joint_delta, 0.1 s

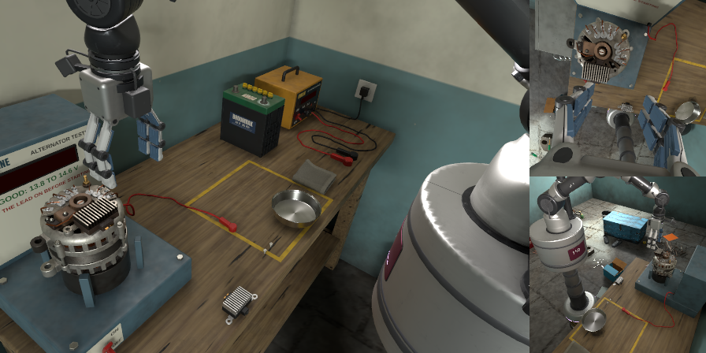R joints -25 52 69 -5 58 27, 586 240 371, 5 -5 -100, 0 -100 5, 84. Torso joints 371. Camera 160 561 723, 38 -72 -58, -83 -54 12

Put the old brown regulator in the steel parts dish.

R472575374500551527500
